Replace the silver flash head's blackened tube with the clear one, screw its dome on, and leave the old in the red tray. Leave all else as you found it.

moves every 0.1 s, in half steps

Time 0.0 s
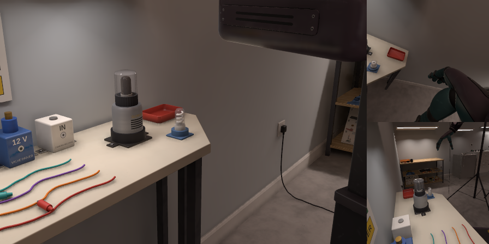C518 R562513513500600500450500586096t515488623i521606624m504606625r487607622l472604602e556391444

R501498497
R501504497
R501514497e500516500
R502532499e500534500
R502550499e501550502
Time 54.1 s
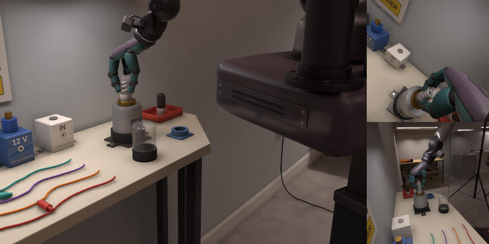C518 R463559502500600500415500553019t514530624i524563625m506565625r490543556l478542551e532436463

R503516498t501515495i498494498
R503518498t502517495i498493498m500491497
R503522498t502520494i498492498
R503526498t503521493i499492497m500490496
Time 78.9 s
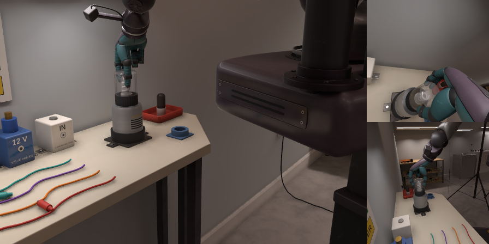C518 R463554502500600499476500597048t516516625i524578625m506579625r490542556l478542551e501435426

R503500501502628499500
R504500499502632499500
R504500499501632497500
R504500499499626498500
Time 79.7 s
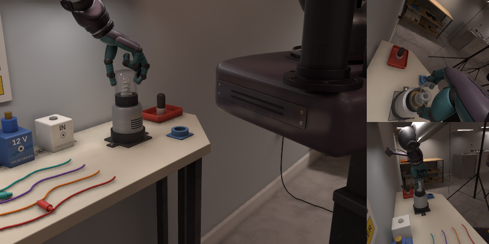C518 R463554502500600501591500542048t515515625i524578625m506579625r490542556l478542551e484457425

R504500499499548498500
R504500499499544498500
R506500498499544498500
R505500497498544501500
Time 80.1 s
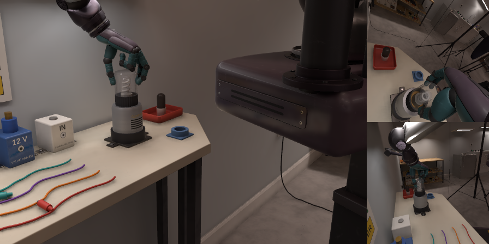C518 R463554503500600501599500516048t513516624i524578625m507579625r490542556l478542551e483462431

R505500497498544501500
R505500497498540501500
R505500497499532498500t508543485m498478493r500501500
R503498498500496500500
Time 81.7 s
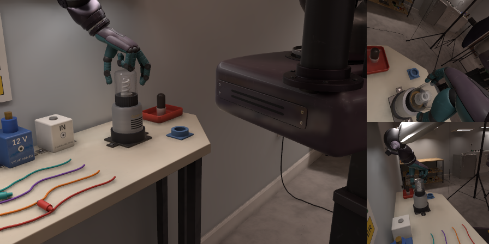C518 R463554503500600500600500501074t512503624i524591626m506592626r490542558l478541553e483465435

R504456499500500500500t502501500r500500504l500499504
R508440494500492500500i500497500m500497500r500499503l500500503
R516434487500478500500r500500502l500500502
R533440474500454500500t501501500r500500502
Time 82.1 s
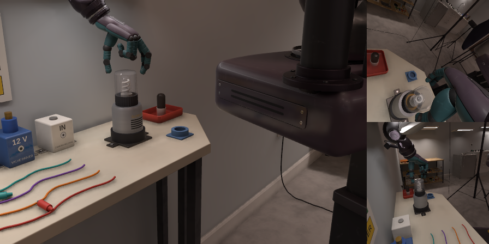C518 R463547502500600500600500503072t514503624i524590626m506590626r490541563l478540557e485459432

R553450460500434500500r500500502
R567460449500420500500r500500502l501500501
R574466444500416500500
R575472443502414499500r500499501
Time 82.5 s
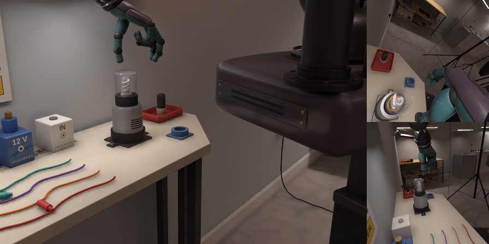C518 R473538495499600500589501546071t515504624i524590626m506590626r490541565l479540559e494441417

R575474443502414499500l500499501
R577478442501412497500
R575478443499414498500
R572482445500418500500
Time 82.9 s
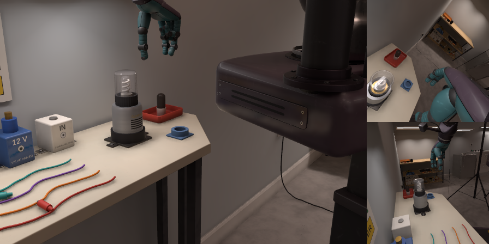C518 R486533485500600500553500585071t515504624i524590626m506590626r490540566l478539560e513424405

R565484450500426500500
R552490456500440500500
R540492466500456500500
R525496479500474500500
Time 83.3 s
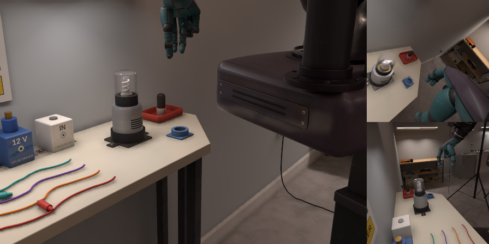C518 R495531477500600500517500598071t515504624i524590626m506590626r490540566l478539560e532415402

hold
hold
hold
hold
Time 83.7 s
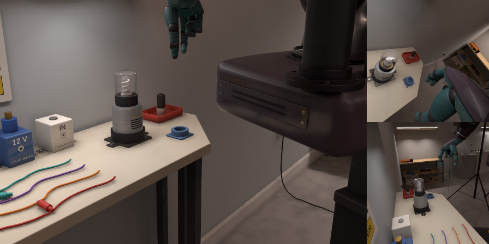C518 R497531476500600500512500599071t515504624i524590626m506590626r490540566l478539560e535414402

hold
hold
R503498501
hold
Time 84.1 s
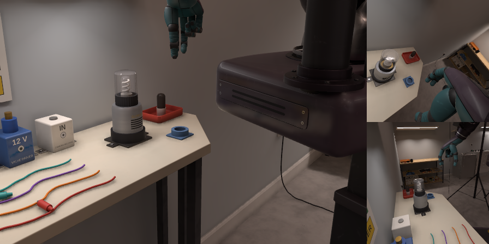C518 R497531476500600500512500599071t515504624i524590626m506590626r490540566l478539560e535414402

hold
hold
hold
hold
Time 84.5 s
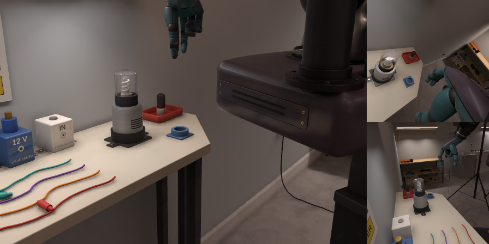C518 R497531476500600500512500599071t515504624i524590626m506590626r490540566l478539560e535414402

hold
hold
hold
hold
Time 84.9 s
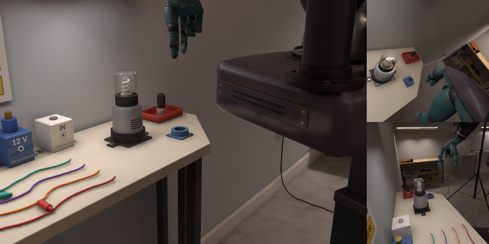C518 R497531476500600500512500599071t515504624i524590626m506590626r490540566l478539560e535414402

done
